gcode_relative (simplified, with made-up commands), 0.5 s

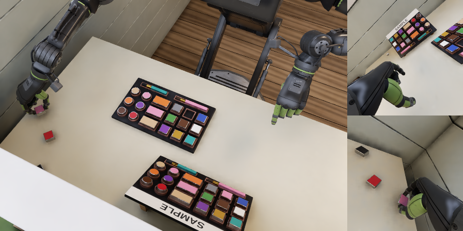R 680 -454 29, 0 0 -100, 84 -54 0, 14, tips 15 26 124, 16 66 125, 6 44 72, -10 41 64, -22 39 57. L 390 269 124, 0 0 -100, -100 0 0, 48, tips 15 -4 125, 15 -89 125, 6 -44 74, -10 -40 66, -22 -39 59. Base. Camera 1008 226 965, -47 -24 -85, -45 89 0

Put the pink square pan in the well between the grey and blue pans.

T1 G91 G1 X-34.7 Y71.9 Z33.1 A0.5 B-1.7 C5.3 S0.0
T1 M100 (thumb) -0.8 1.3 -0.3
T1 M100 (index) -0.3 -1.4 -0.9
T1 M100 (middle) 0.2 0.2 -5.1
T1 M100 (ring) 0.1 -0.1 -3.9
T1 M100 (little) -0.4 0.3 -2.3
T2 G91 G1 X0.0 Y0.0 Z0.0 A0.0 B0.0 C0.0 S47.4
